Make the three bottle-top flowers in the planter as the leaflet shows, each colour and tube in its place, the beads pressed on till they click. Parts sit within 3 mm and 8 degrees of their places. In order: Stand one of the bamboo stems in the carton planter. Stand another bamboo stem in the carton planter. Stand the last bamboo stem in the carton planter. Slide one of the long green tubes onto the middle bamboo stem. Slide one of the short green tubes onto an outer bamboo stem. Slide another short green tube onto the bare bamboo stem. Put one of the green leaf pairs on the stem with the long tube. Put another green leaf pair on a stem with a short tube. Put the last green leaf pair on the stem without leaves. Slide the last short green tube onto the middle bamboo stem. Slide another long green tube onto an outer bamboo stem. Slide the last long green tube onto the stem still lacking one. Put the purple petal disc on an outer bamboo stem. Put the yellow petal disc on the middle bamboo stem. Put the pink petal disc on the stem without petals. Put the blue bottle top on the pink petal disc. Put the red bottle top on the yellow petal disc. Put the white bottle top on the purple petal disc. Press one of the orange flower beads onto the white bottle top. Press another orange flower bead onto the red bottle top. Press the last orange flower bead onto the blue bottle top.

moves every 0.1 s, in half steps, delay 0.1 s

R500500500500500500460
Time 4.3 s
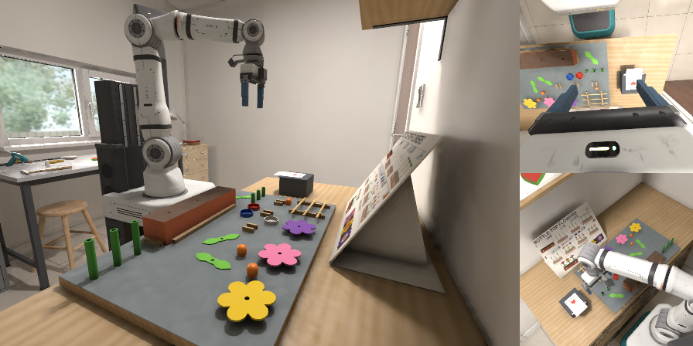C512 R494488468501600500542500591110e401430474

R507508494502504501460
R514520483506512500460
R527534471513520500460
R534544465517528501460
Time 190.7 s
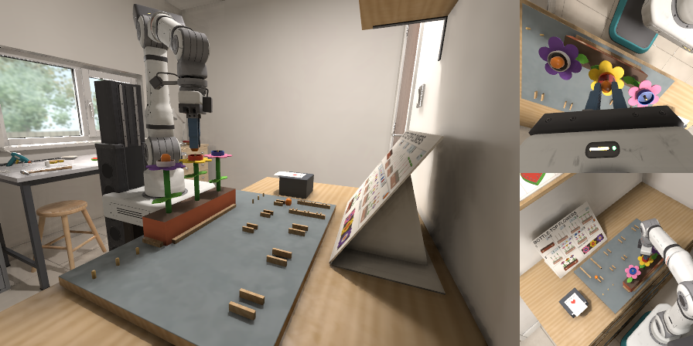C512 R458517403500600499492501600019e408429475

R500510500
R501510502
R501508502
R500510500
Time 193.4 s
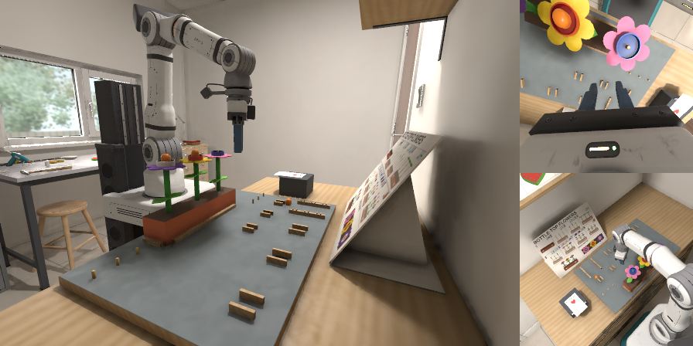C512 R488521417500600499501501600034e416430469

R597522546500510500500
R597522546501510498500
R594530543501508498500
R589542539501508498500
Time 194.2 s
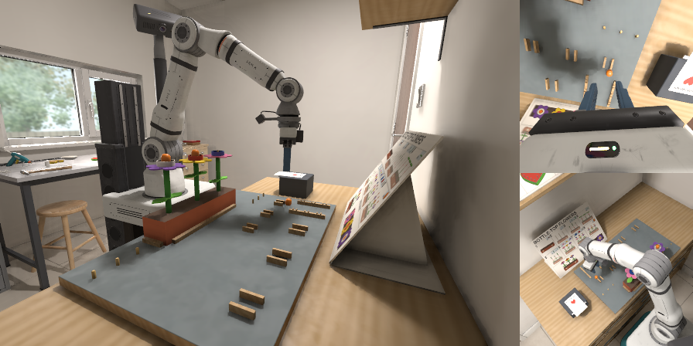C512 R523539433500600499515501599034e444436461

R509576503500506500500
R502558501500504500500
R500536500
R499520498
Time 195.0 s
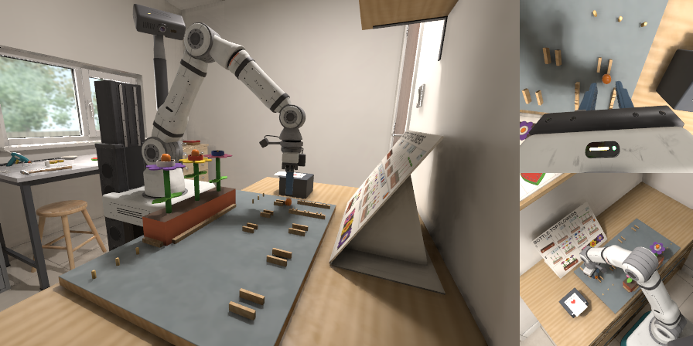C512 R525555434501600500518500598034e454441458

R500532500
R500540500
R500532500
R498522501
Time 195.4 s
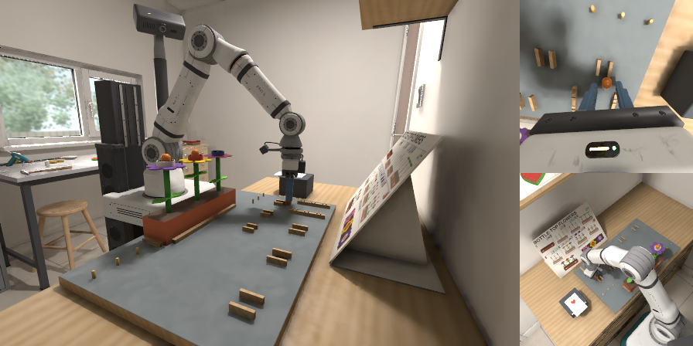C512 R525561434500600500518500598034e457443457

R498512501
hold
hold
R502500501500500500475
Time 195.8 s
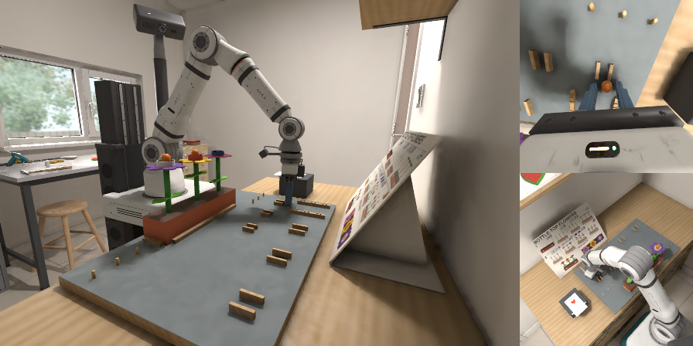C512 R525564434500600500518500598034e459444456

hold
R500500500
hold
hold
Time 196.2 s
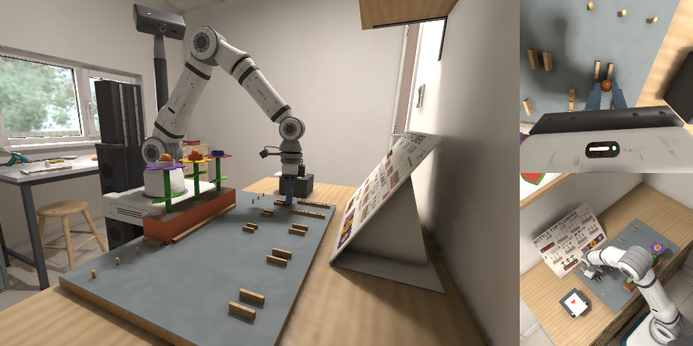C512 R525564434500600500518500598019e459444456

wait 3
R500476500
R500450500
R496420499
R491406498
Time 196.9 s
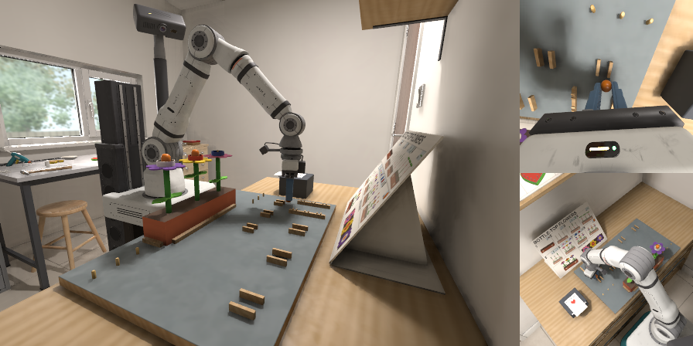C512 R525559434501600500518500598019e456442457

R480398497
R467400495
R452406493
R439414491
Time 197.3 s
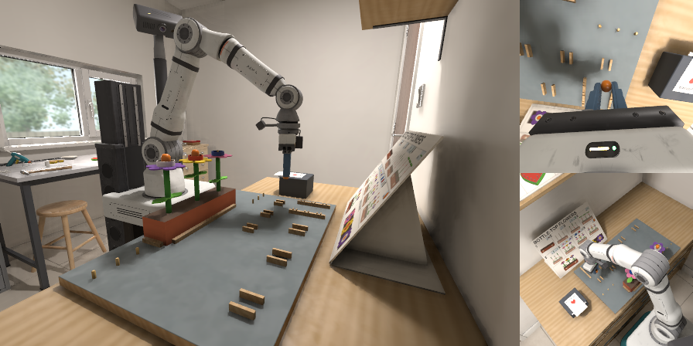C512 R521539434501600500518500598019e444436461

R426428489
R415440488
R408452485
R402460485
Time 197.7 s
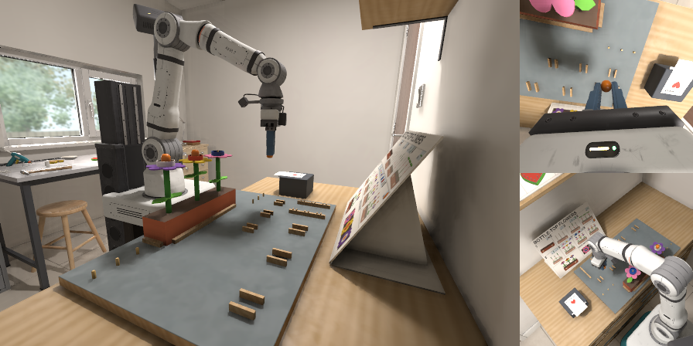C512 R506523431501600500518500598019e426431466

R398470486
R398476486
R402482485
R410486485
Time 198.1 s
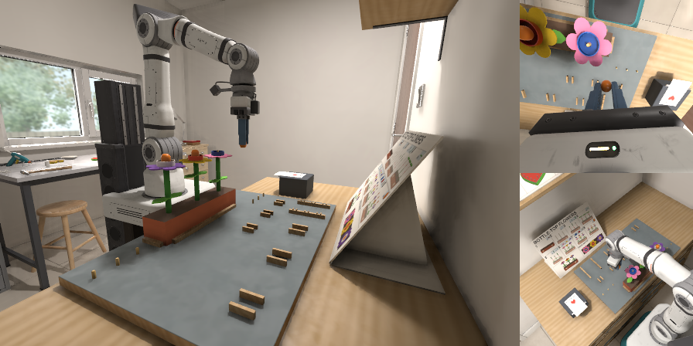C512 R485516428501600500518500598019e409429474

R428498490
R450508494
R476514495
R493512496
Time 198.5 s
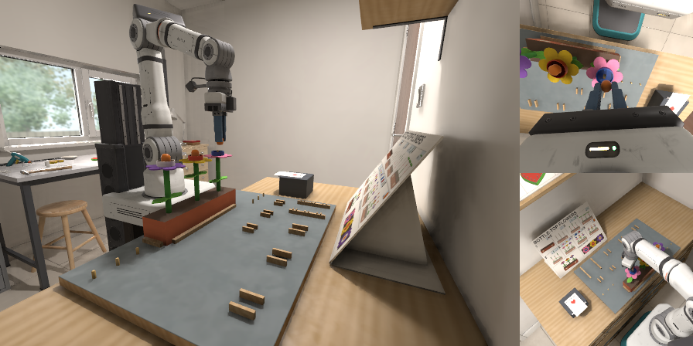C512 R470515426501600500518500598019e400430481

hold
hold
hold
R500502500
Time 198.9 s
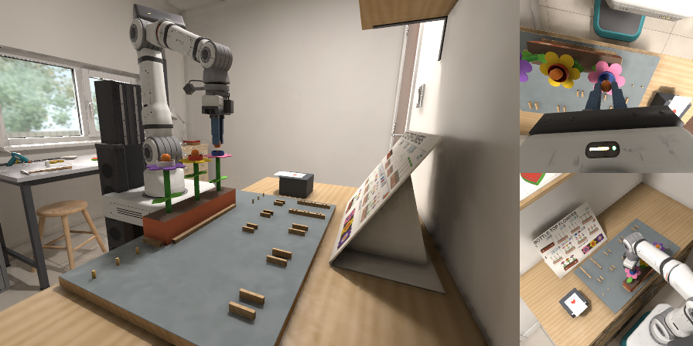C512 R469517426500600500518500598019e400430481

R500508500
R500512500
R500510500
R500508500
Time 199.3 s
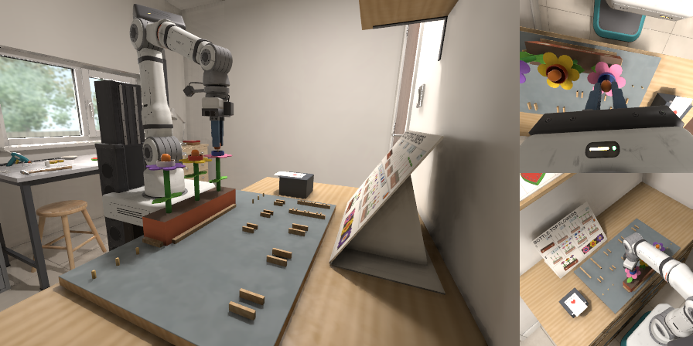C512 R469519426500600500518500598019e401430481

R500508500
R502510499
R502512501
R501512502
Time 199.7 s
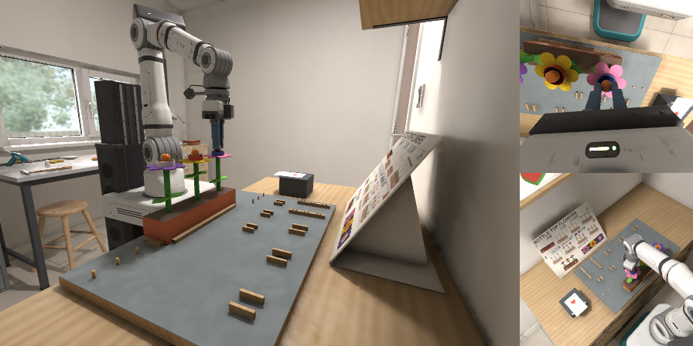C512 R469521426500600500518500598019e401430480

R500512500
R500508500
R500506500
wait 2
R500504500
R500500500500500500512
hold
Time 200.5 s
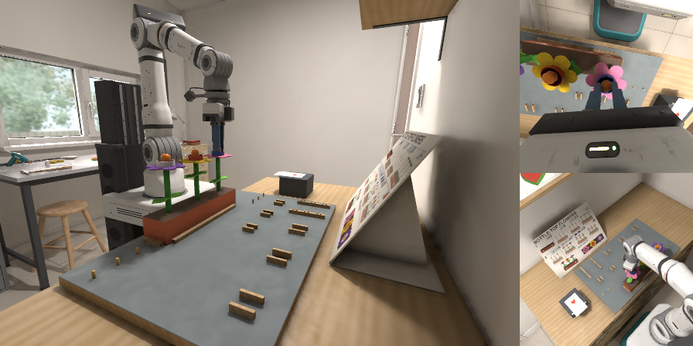C512 R470522426500600499518501598019e402430480

hold
hold
hold
hold
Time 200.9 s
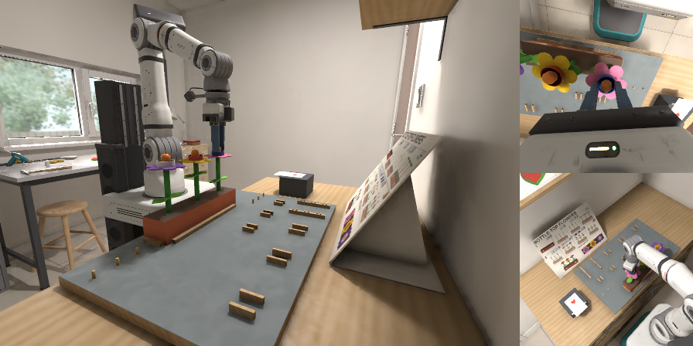C512 R470522426500600499518501598031e402430480

R500494500
R498474501
R495450504
R485424513
R473408521
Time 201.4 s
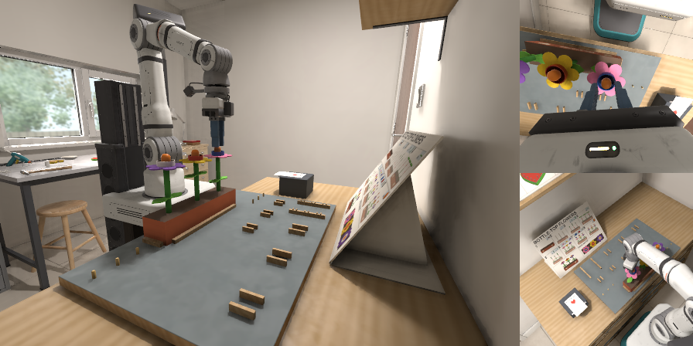C512 R469517426500600499518501598031e400430481

R466406525
R464414525500500500529
R469432524
R473450521
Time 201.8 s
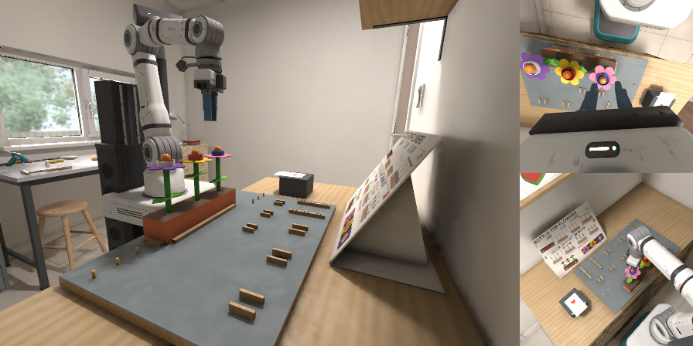C512 R463498431501600499518501598031e390432489

R483470513
R490484507
hold
hold
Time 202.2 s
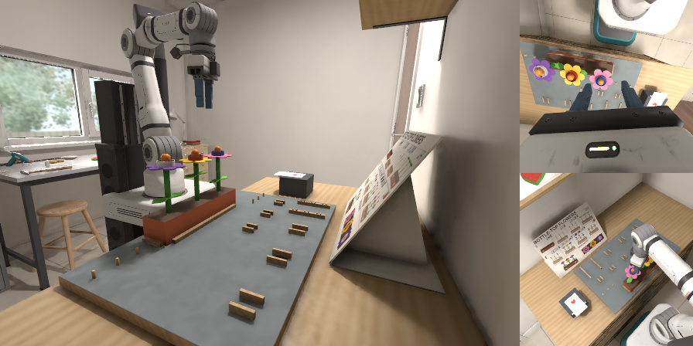C512 R458491434501600499518501598059e386434493

hold
hold
hold
hold
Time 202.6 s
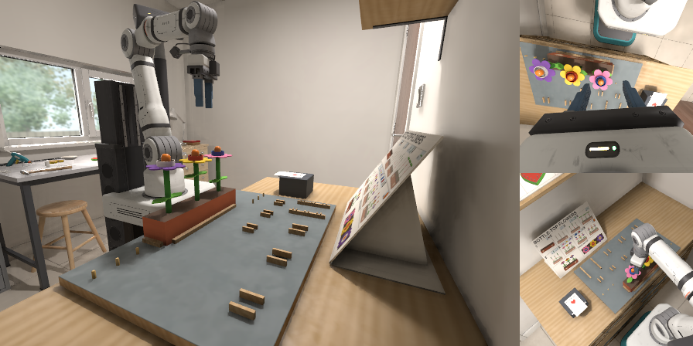C512 R458491434501600499518501598060e386434493

hold
hold
hold
hold
